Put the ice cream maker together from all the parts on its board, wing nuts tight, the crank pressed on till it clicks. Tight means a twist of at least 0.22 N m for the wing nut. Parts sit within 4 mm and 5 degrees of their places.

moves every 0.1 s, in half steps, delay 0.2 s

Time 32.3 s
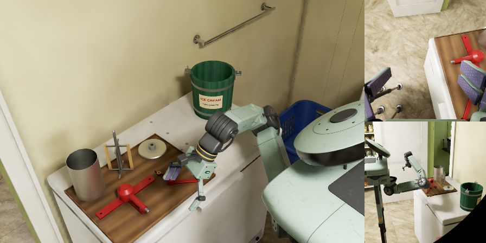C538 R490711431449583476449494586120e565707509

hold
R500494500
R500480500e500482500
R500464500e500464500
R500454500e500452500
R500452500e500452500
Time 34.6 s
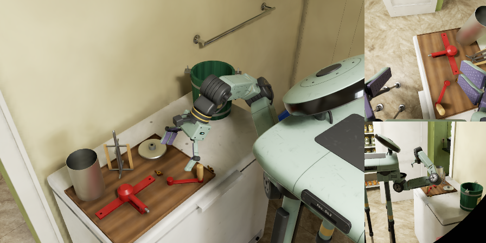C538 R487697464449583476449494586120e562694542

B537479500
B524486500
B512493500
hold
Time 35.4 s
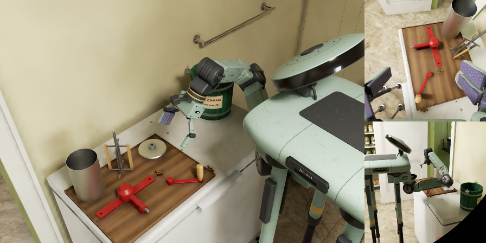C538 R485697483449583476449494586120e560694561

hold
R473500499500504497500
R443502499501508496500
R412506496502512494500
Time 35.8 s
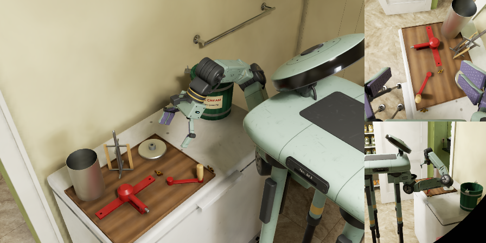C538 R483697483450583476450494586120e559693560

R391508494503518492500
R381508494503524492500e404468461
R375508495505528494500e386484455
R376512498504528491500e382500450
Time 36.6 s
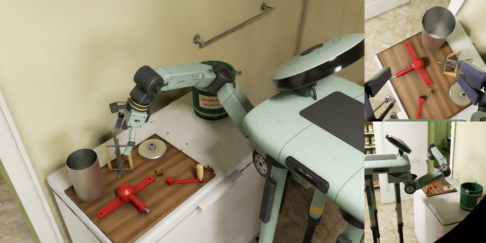C538 R436702482459591495480497598120e522683542

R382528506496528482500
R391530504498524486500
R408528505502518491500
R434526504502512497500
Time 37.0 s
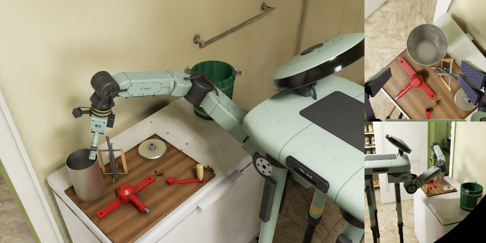C538 R410708483473596499501501600120e503682524

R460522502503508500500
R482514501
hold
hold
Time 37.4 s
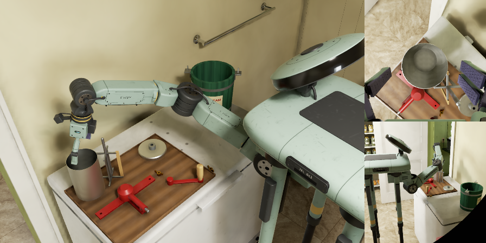C538 R403712484475597502505500600120e497684515

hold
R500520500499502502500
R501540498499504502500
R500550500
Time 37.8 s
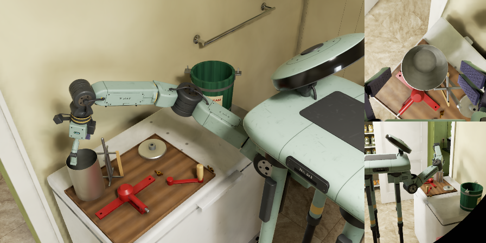C538 R403715484474596502506500600120e497685516

R500544500
R500538500
R500528500
R500518500
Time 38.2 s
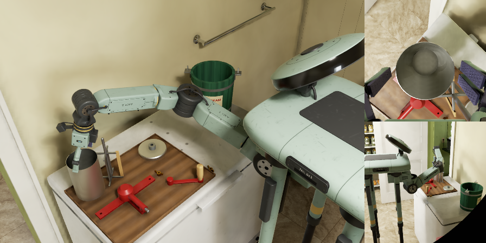C538 R403723484474596502507500600120e497689520

R500508500498500499460
R500504500500500500460
R501502498500500500460
R500502500500500500460
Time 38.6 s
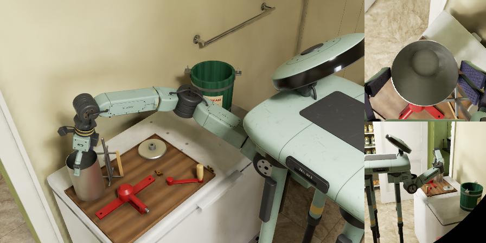C538 R403725484474597502507500600116e497690520

R500500500500500500460
R500500500500500500490
R500500500500500500490
R500500500500500500490
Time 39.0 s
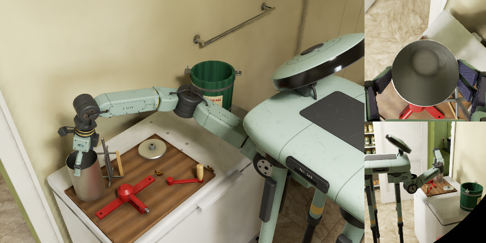C538 R403725483474596502507500600109e497690520

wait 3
R500474500500502500500
R500444503
R500406503500506503500
R504382505502510504500
R506370509501512506500
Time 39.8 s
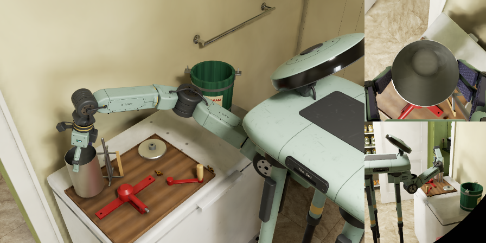C538 R403716484474596502509500600109e497686517

R506370515498512509500
R510376523496514512500
R515376529496516515500
R523378543495518516500e524464488
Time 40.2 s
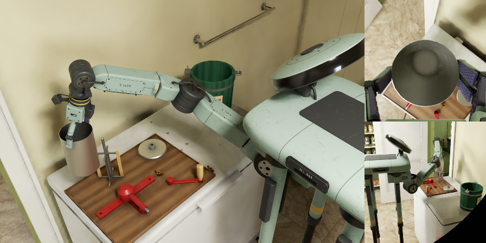C538 R404689487469595504518502598109e499674508

R529388555493518520500e521476509
R537406574490518520500e532486540
R547424587489518517500e545494562
R560446596491520516500
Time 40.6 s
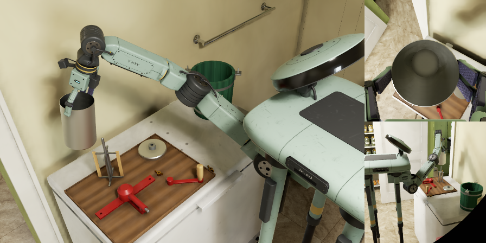C538 R410666498458591503530511595109e505668510

R567468600492520514500
R576488601494520511500
R581502598495518506500
R589510594499520502500
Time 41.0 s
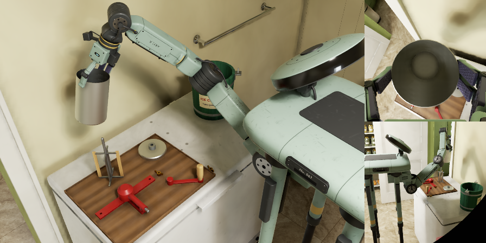C538 R425659521448585506543520588109e519669529

R593514589501520496500e574522564
R598518583503520492500
R600520577507518490500
R604518572510518487500
